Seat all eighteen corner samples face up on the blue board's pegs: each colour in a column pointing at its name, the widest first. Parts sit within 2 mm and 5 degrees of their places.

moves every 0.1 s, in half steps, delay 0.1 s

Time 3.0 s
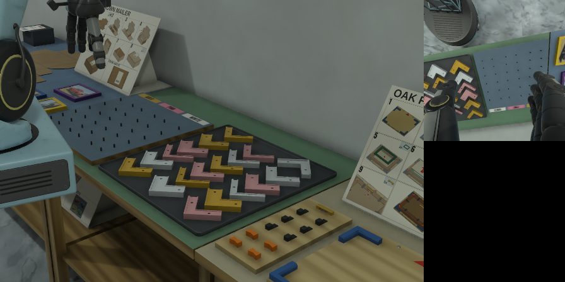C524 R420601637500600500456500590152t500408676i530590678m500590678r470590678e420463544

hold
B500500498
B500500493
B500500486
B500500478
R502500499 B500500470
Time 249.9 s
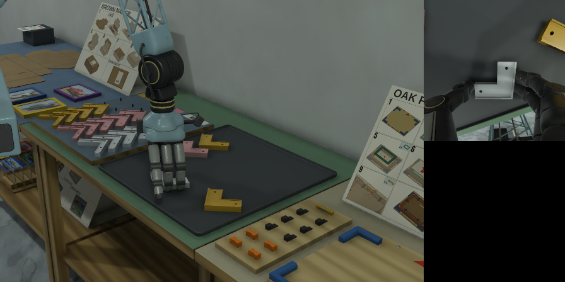C524 R472664578500600498520498402083t500445676i530551678m500551678r470622659e429489599

Rt500511499m500494499r500492506
Rt500508500i500497500m500496500r500492506
Rt500506500i500499500m500497500r500492505
Rt500505500m500498500r500492505
Ri500500501m500498500r500496502
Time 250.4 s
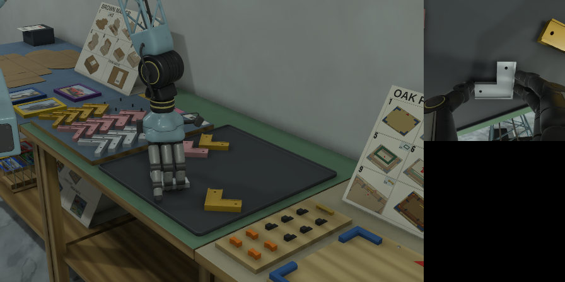C524 R472664578500600498520498402081t500446676i530549678m500550678r470610669e429489599

R499504498t500504500m500499500r500502499
R499500498r500506496
R499494498r500508495
R500488500498498501500i500499499m500498500r500506496
R500480504498494501500t500505500i500497499m500496500r500502499
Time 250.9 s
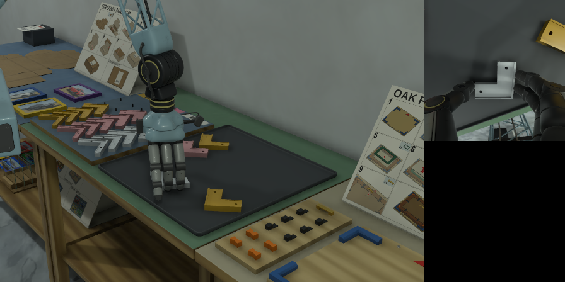C524 R472664578500600497519497402082t500446676i530551679m500551678r470611668e428489600

R501476513500488500500r500498501
R502474521499482498500t500504500i500498500r500497502
R502474530499474498500m500497500
R503472538498466501500t500503500i500499500m500498500r500501500
R504472549500458500500r500502498
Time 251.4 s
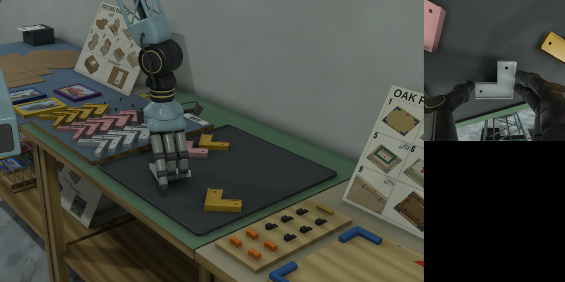C524 R472658582501600497532497405082t500447676i530550678m500551678r470611667e422485600

R505476557500450500500r500502498
R505482561500444500500m500497500r500502498e473494507
R506486569500438500500i500498500e478498510
R507488576500432500500e487498506
R506492580501428502500r500499501e495500504
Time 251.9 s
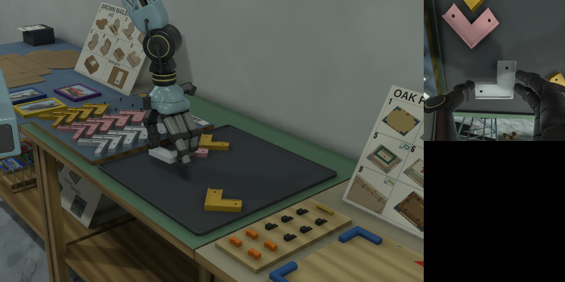C524 R473652596502600497570496429082t500447676i530551678m500552678r470614665e414483602

R507496582501426502500e500504504
R507500586502424499500e504508505
R508500590502420499500e508508503
R508500590502418499500e512510503
R508500590503418501500e515512504
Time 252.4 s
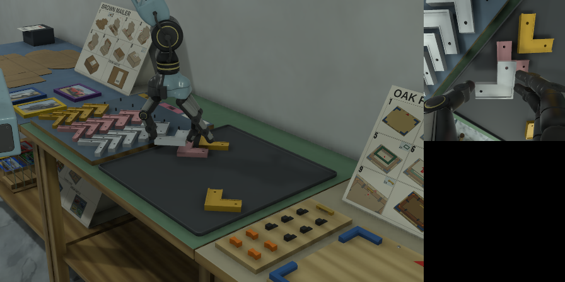C524 R475651618503600499599497488082t500447676i530550678m500552678r470613666e414484604

R506500589503420501500e518514505
R508500588502422499500e522516506
R509502586502424499500e524518505
R507504582502426499500
R507504576502430499500
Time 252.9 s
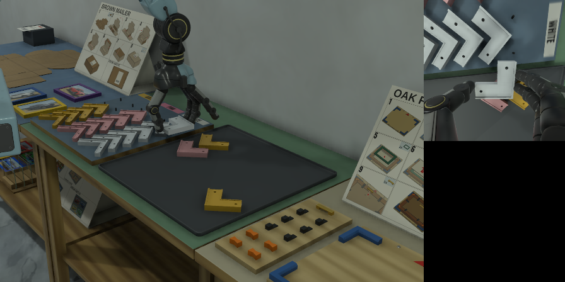C524 R477652641502600501583497556082t500447676i530550678m500552678r470613666e418488606

R507502571502436499500
R506504565503442501500
R507504560503448501500
R505504552502454499500
R503502542502462499500
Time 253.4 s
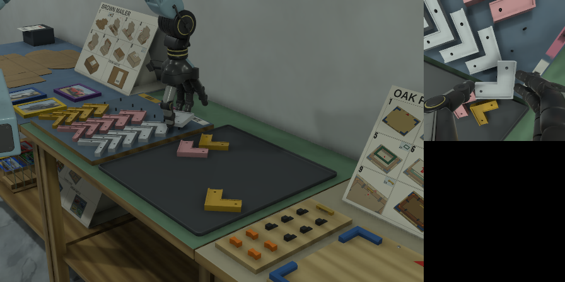C524 R479653659501600503541497591082t500447676i530550678m500552678r470613666e424494607

R502504534502470499500
R504502524500478500500
R501502517500484500500
R500500511
R500500504503496501500
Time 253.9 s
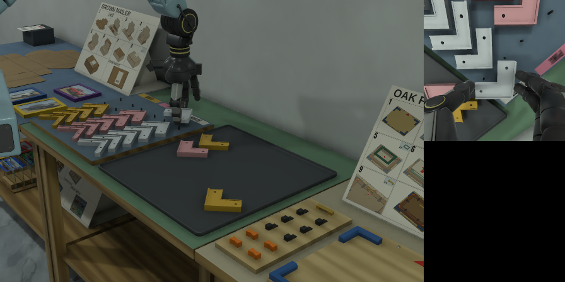C524 R480654667500600503516497599082t500447676i530550678m500552678r470613666e427498609

hold
hold
hold
hold
R493506499497502499500
R486512497
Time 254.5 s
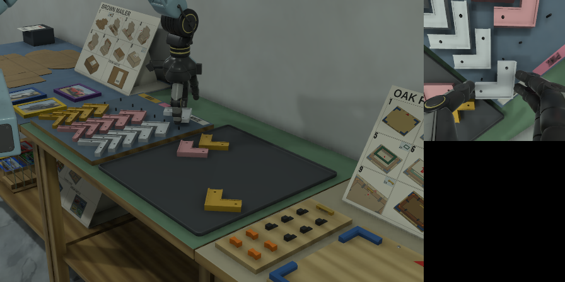C524 R480654668500600504514496599082t500447676i530550678m500552678r470613666e428498608

R480516500497500499500
R485514500497500499500
R491512500
R497512499
R500512500
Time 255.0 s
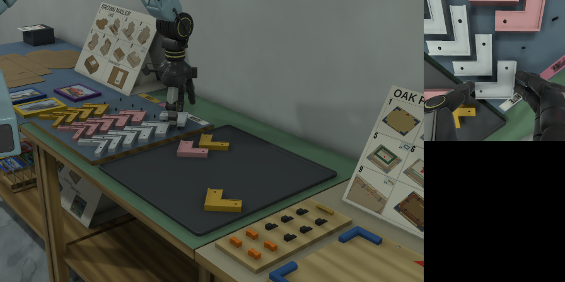C524 R476657667501600501515499599082t500447676i530550678m500552678r470613666e426500611

R500512500
R500512500
R499512498
R501508497
R500504500
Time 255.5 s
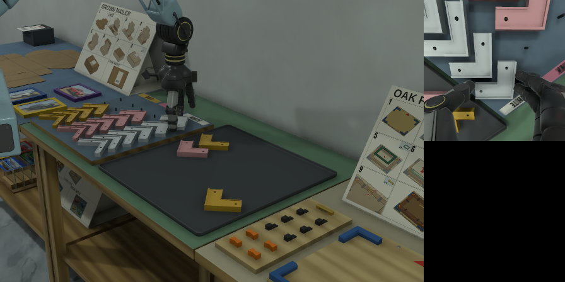C524 R476660667501600501515499599082t500447676i530550678m500552678r470613666e426502612

hold
R500500500
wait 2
R500502500t500502500i500499500m500498500
Rt500501500i500499500m500499500
Rt500499500i500501500m500501500
hold
R499500498t500498500i500502500m500502500
R499496498i500502500
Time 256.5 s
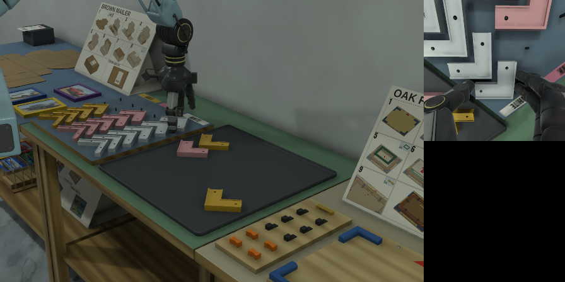C524 R476661667501600501515499599084t500446676i530552678m500553678r470613666e427502613

R500484500t500496500i500503500m500503500e488490498
R502470499500502500500m500502500e485482496
R502462495500512500500t500498500m500501500r500505496
R503464488500524500500r500508494
R505470481500546500500r500509493
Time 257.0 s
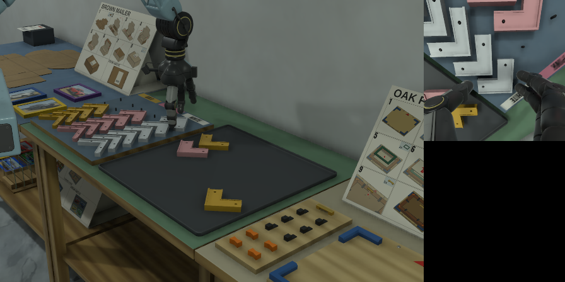C524 R477655666501600501520499598089t500443676i530554678m500555678r470615664e424499612

R507476471500566500500r500507495
R511488460497588499500
R513494455497602499500r500502498
R512500453497610499500
R513500451499612498500r500503497e460506524
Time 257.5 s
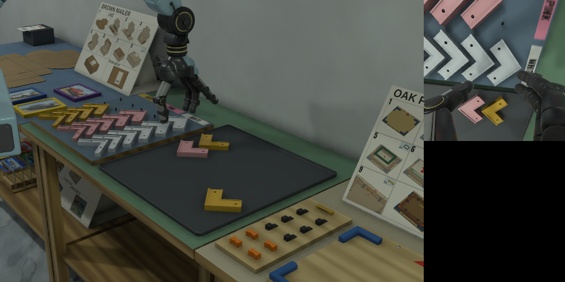C524 R479651658502600500579499561089t500443676i530554678m500555678r470622659e417495612

R513502451500614500500e461510526
R512502451500614500500
R513506451497614499500
R515508450497614499500
R513512451497614499500
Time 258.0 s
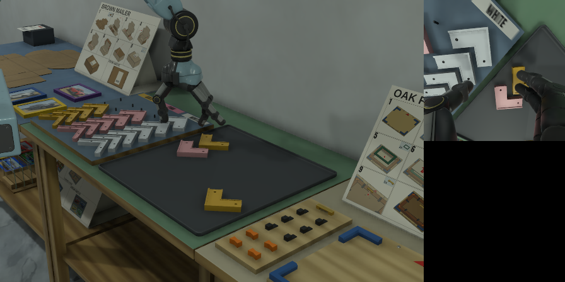C524 R482652645501600498594498466089t500443676i530554678m500555678r470622659e409497618

R513512451499614498500e476528530
R513512451499612498500
R512512453499608498500
R512512458499596498500
R510510463499580498500e489528520
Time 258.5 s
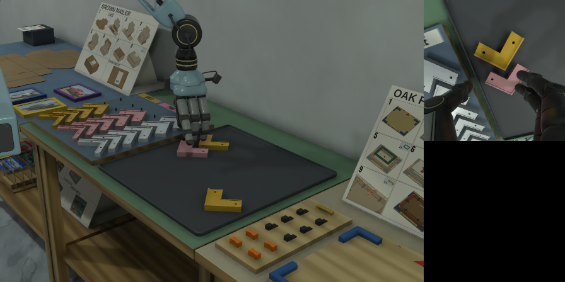C524 R486655633500600497523497403089t500443676i530554678m500555678r470622659e404504625

R506508473497558499500e490524517
R505504482497538499500e496516511
R503502492500518500500e500506504
hold
R500500500
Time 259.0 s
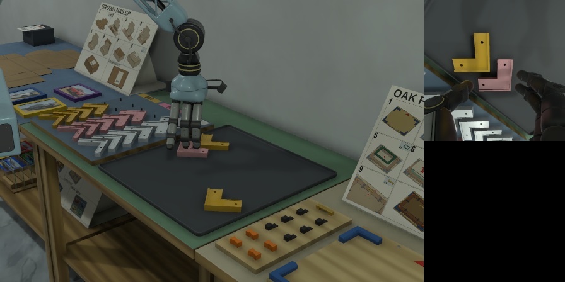C524 R487656628499600497484497401089t500443676i530554678m500555678r470622659e403509628

hold
hold
hold
R499512498
R499526494
R501532493
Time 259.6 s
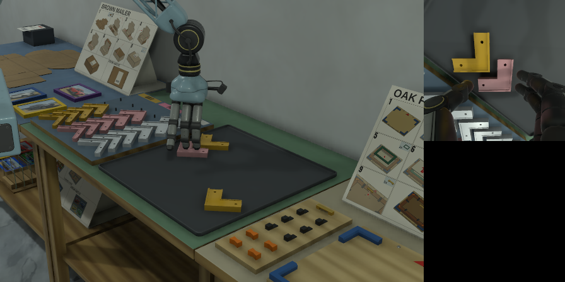C524 R487658628499600497485497401089t500443676i530554678m500555678r470622659e403509628

R502526495
R502520499
R498516501
R498512501
R499508498
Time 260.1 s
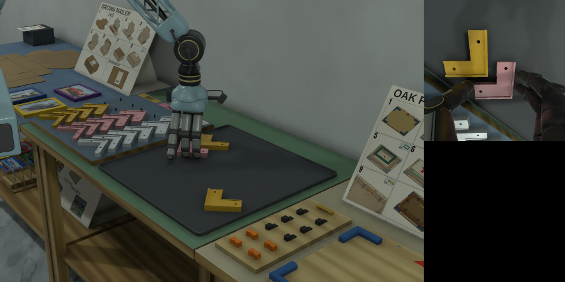C524 R487664627499600497485497401089t500443676i530554678m500555678r470622659e406513629

hold
hold
R500506500
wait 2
Rt500504501i500496500m500497500r500503497
Rt500503500i500498500m500498500r500502498
Rt500507500i500495500m500495500r500500499
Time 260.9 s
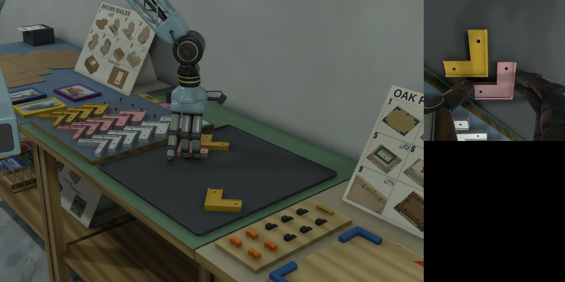C524 R487664627500600498485498401087t500443676i530553678m500554678r470622660e407512628

Rt500511500i500493500m500493500r500496503
Rt500512500i500492500m500492500r500494505
Rt500512500i500493500m500492500r500494504
Rt500510500i500495500m500494500r500495503
Rt500508500i500497500m500496500r500496503
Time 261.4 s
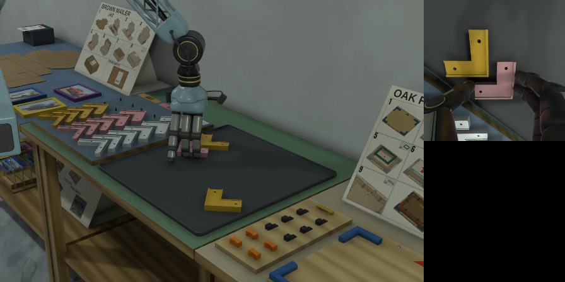C524 R487664628500600498485498401081t500446676i530549678m500550678r470612668e407512628

Rt500506500i500498500m500497500r500494504
Rt500505500i500499500m500498500r500497502
R500502496t500504500m500499500r500503497
R500496496i500500499
R499488498496498500500
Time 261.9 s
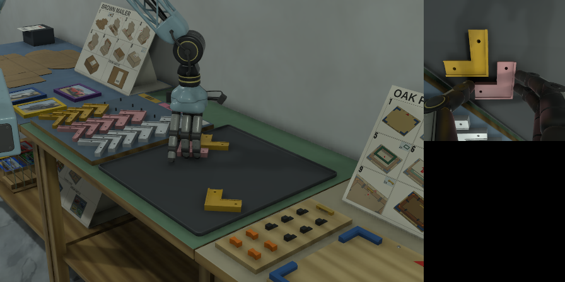C524 R487664627499600498485498401082t500446676i530550678m500551678r470609669e406512628

R499480503497494499500i500498500m500497500r500503498
R497476508500488500500
R495474513500482500500
R491472519498474501500r500499501
R488470527498466501500
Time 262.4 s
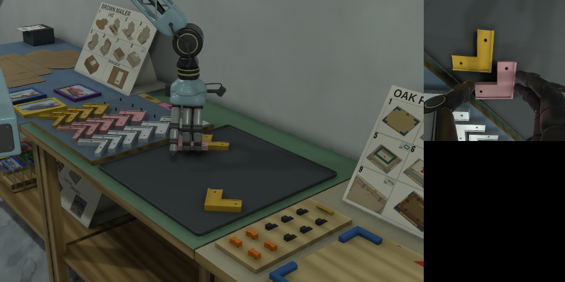C524 R486659629500600497494497400082t500447676i530550678m500551678r470613666e404509627

R487472530500458500500e483478492
R485474535501450502500e484478489
R481480541501444502500e489480490
R480486546500438500500e491480489
R479490548502432499500e495480489
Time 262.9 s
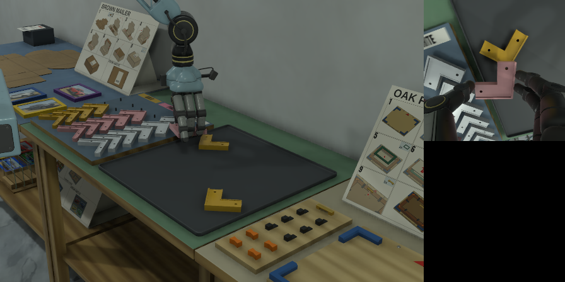C524 R482653638501600497536497407082t500447676i530550678m500551678r470612667e400504625

R478492551502428499500
R476496556500424500500
R475498559500420500500
R473498559503418501500
R473498559503416501500
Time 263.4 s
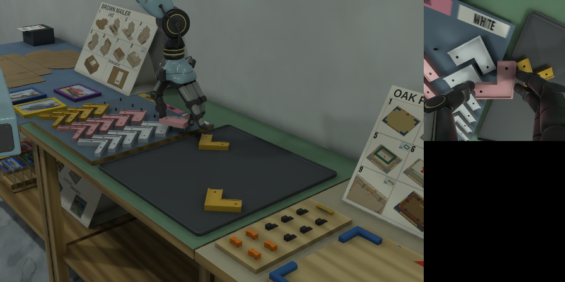C524 R477651652503600498586497449082t500447676i530550678m500551678r470612667e400500623

R475500559500416500500e508496494
R475500563500414500500e507500497
R472500562503416501500e513500494
R475498559503416501500e518498492
R476500556502418499500
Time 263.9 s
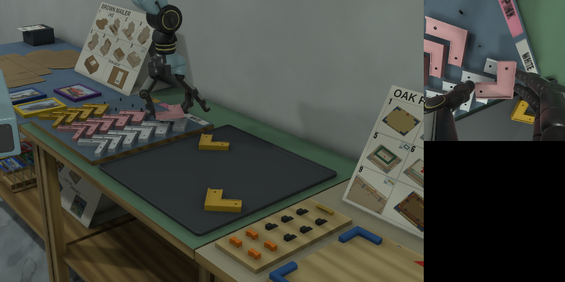C524 R470651668503600501598497522082t500447676i530550678m500551678r470612667e402499621

R474502557502422499500
R476502554503426501500r500501499
R480502550501430502500
R480502546500436500500
R482504543502442499500
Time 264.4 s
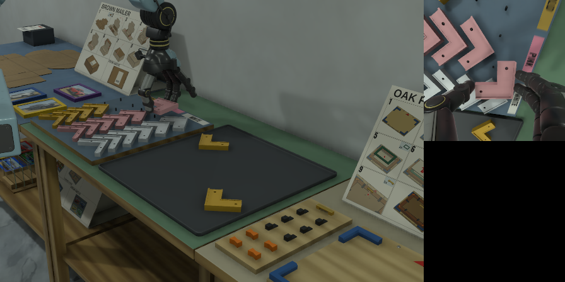C524 R464652681501600502562497578082t500447676i530550678m500551678r470612667e408500620

R482504538502448499500
R488504532503454501500
R488504527501462502500
R492502523500468500500
R492502517502476499500
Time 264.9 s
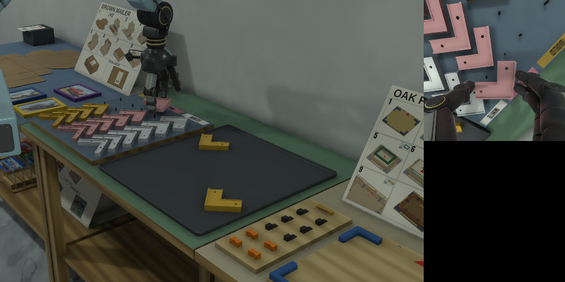C524 R461653690500600503525497597082t500447676i530550678m500551678r470613666e412503620

R496502511502486499500
R497500503500494500500
R499498503500496500500
R500500500
hold
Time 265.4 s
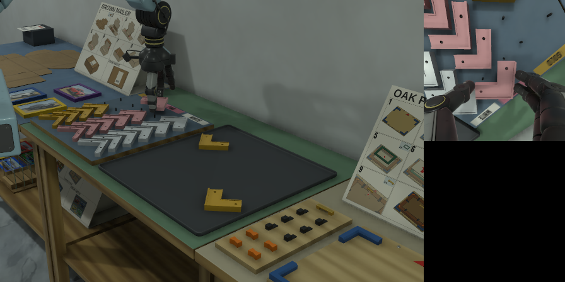C524 R460653693500600503515497599082t500447676i530550678m500551678r470613666e413504621

hold
hold
R491506500499502498500
R483512501497502499500
R477516501497502497500
R484516503
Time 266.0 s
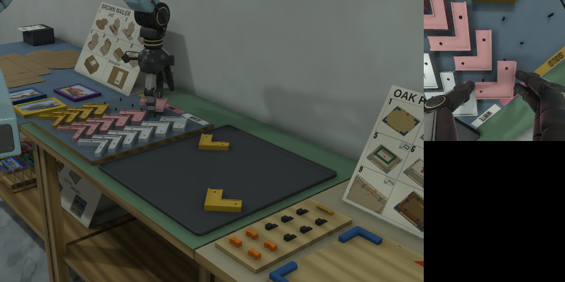C524 R458655692501600503516497599082t500447676i530550678m500551678r470613666e412505622

R489514500499500498500
R498510501
R500510500e495508509
R500512500
R499514498
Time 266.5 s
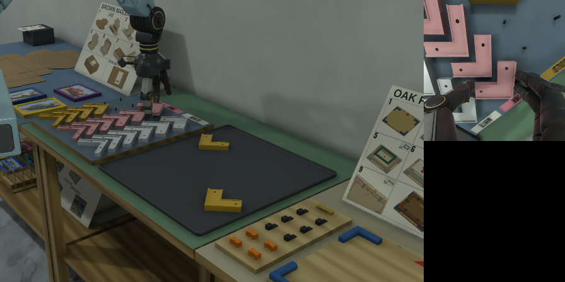C524 R456658693502600502516498599082t500447676i530550678m500551678r470613666e410507624

R499512498
R499508498
R500504500
hold
hold
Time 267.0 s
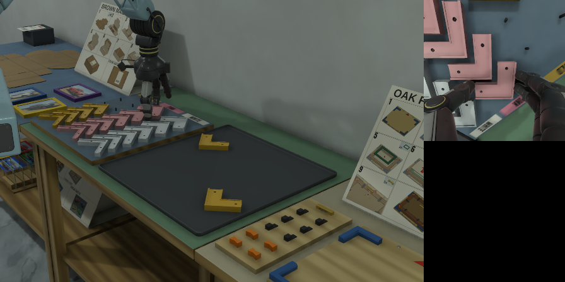C524 R456661693502600502516498599082t500447676i530550678m500551678r470613666e410508625

hold
R500500500t500502500i500499500m500498500
R500502500t500500499i500499500m500499500
Rt500499500i500501500m500501500
Rt500499500
R499498498t500499500i500502500m500502500
R499494498t500498500i500502500m500502500
R499482498t500497500i500503500m500503500
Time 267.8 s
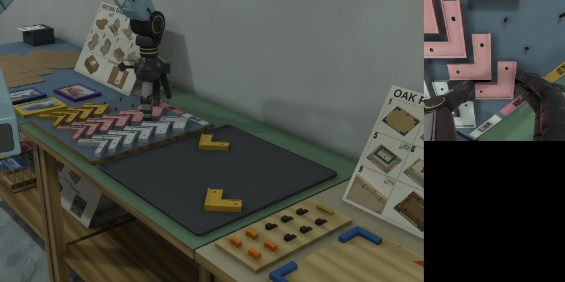C524 R456661693502600502516498599084t500446675i530552678m500553678r470613666e410508625

R502472499500502500500i500503500m500502500r500503498
R506464493500510500500m500501500r500507495
R513464486500524500500r500509493
R524468474500546500500r500507494
R533478462500568500500r500505496
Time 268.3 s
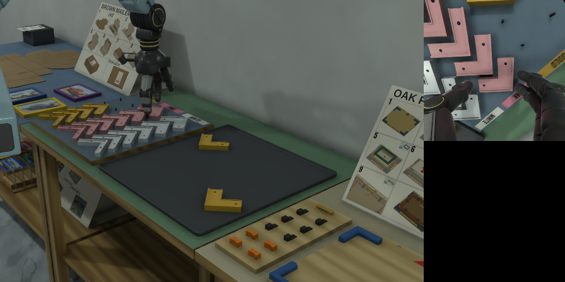C524 R457654691502600502523498597089t500443675i530555678m500555678r470619662e408504623

R545490448498588501500r500503497
R553496440497600499500e481500506
R557500436497608499500e481506511
R556500434499612498500e483510512
R558500433499614498500r500503497e490512511
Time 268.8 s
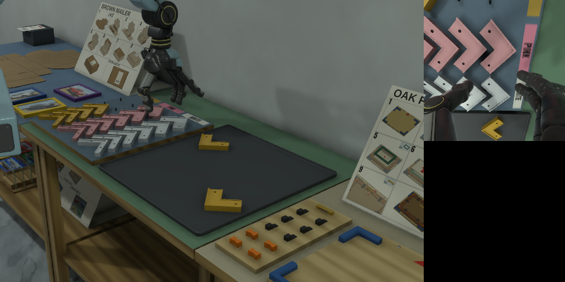C524 R468652678503600499585498553089t500443675i530555678m500555678r470620661e404502623

R558504431499614498500r500503497e493518514
R558506433499614498500r500503497e498522516
R558508433499614498500r500503497e503528516
R558508433499614498500r500504497e505530517
R558512433499612498500e510534518
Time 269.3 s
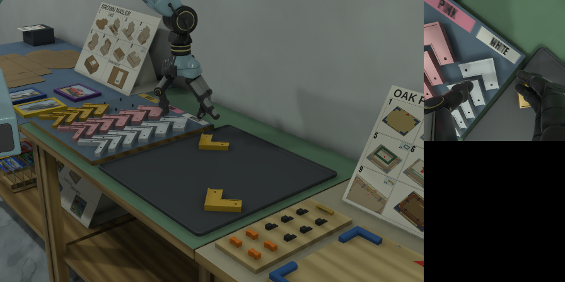C524 R483652661502600497590497456089t500443675i530555678m500555678r470617664e404507626

R559512435501610497500r500505495e513534516
R555512437501606497500r500505496
R550510444501596497500r500505496
R540508452499582498500
R531508465499558498500r500504496
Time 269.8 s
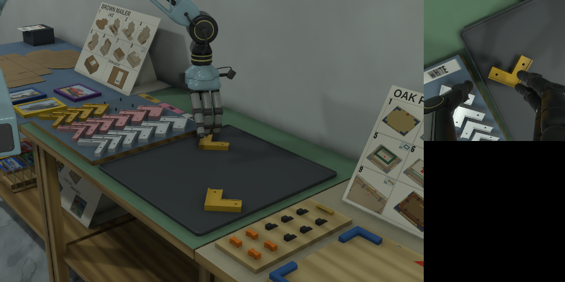C524 R497655646500600497516497401089t500443675i530555678m500555678r470621661e407515630

R521504478499536498500r500502498
R509502490500518500500
hold
hold
hold
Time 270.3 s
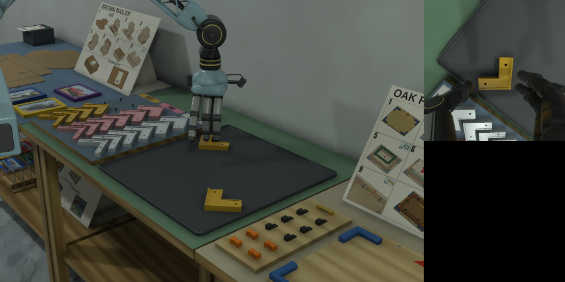C524 R501656640499600497485497401089t500443675i530555678m500555678r470625657e410518630

hold
R500514496
R499528494e505518507
R499534494e506522508
R499528498
R500520500
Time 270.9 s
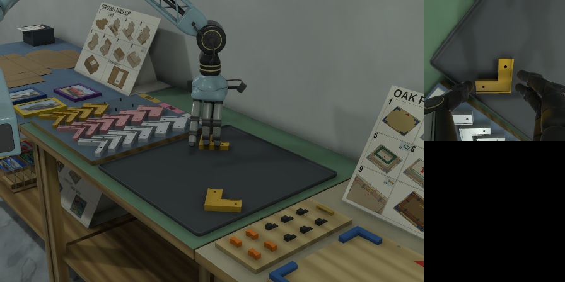C524 R501661639499600497485496401089t500443675i530555678m500555678r470625657e411521631

R500516500
R500512500
R500508500
hold
hold
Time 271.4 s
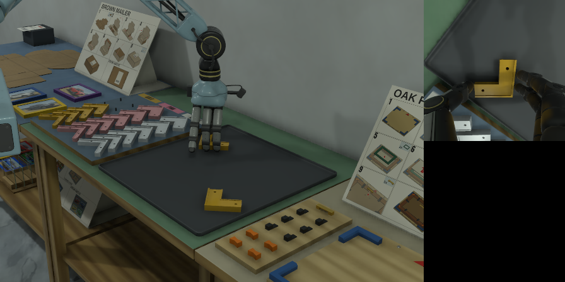C524 R501664640500600497485497401089t500443675i530555678m500555678r470625657e412522632

Rt500502501i500498500m500499500
R499506498t500504501i500496500m500496500
Rt500505501i500497500m500498500r500499501
R501508497t500509500i500495500m500495500r500493506
Rt500512499i500493499m500493499
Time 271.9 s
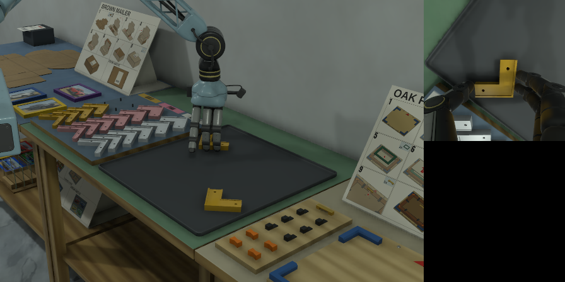C524 R501664640500600498486498401085t500445676i530552678m500553678r470624657e412522631

Rt500512499m500492499r500492506
Rt500512500i500494500r500492506
Rt500509500i500496500m500495500r500492506
Rt500507500i500497500m500497500r500492505
R498506496t500506500i500499500m500498500r500492505
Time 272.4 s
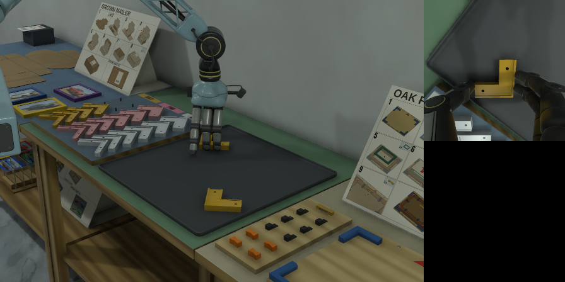C524 R501664640500600499486499401081t500447676i530549678m500551678r470612667e412522631

R498504496t500505500r500495503
R498498496i500499500m500499500r500501500
R498492496t500503500i500501500m500500501r500506496
R497484499498498501500m500499500r500509494
R493478505498492501500t500503500i500498500r500508494
